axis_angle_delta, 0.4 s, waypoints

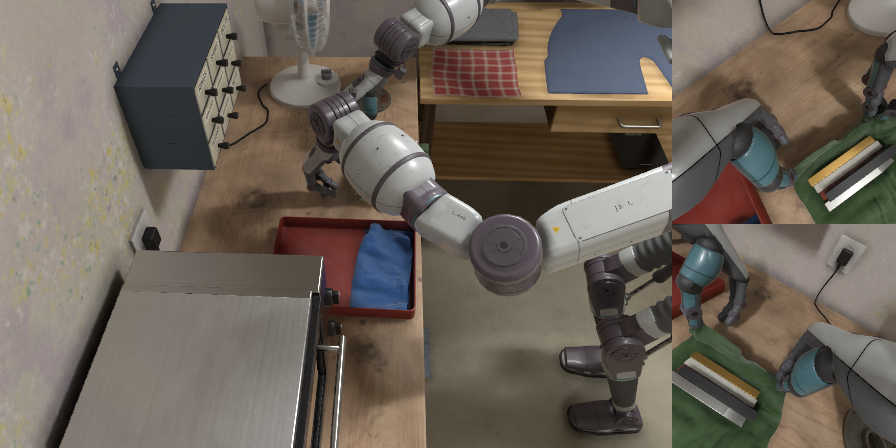R 779 -218 874, -16 16 -97, 98 10 -15, 0, tips 20 51 154, 28 66 156, 5 63 154. L 814 -34 873, -47 -8 -88, -87 17 46, 46, tips 22 -25 153, 30 -91 154, 6 -91 154. Base. Camera 700 984 1855, 9 -67 -74, -100 -9 -4

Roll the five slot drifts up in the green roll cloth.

right position: -0.1 -0.4 0.3; rotation: -0.06 0.00 1.00 3.7; thumb: 0.3 2.4 -0.9; index: 0.0 -1.9 -0.8; middle: 0.1 -0.6 -0.3
left position: 0.1 -0.2 -0.9; rotation: -0.03 0.95 0.30 1.7; gripper: 4.7; thumb: 0.0 0.0 0.0; index: 0.0 0.0 0.0; middle: 0.0 0.0 0.0
base: 0.0 0.0 0.0
